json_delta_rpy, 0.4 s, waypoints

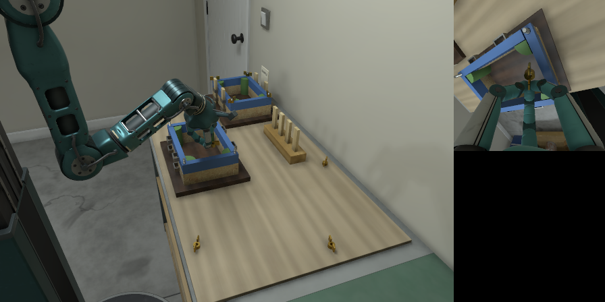R 411 147 156, 11 24 -96, -84 -50 -22, 0, tips 0 -8 152, 7 4 152, -3 2 150. Base. Camera 202 -697 709, 26 79 -56, 95 -32 -2

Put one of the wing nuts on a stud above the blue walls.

{"arm": {"position": {"x": 27.0, "y": 79.9, "z": 14.4}, "rotation": {"roll": -3.3, "pitch": 0.2, "yaw": 16.0}, "grip": 0.24, "thumb": {"thumb_x": 1.0, "thumb_y": 27.8, "thumb_z": -19.9}, "index": {"index_x": -33.0, "index_y": -21.0, "index_z": -31.0}, "middle": {"middle_x": 26.7, "middle_y": -15.8, "middle_z": -25.7}}}
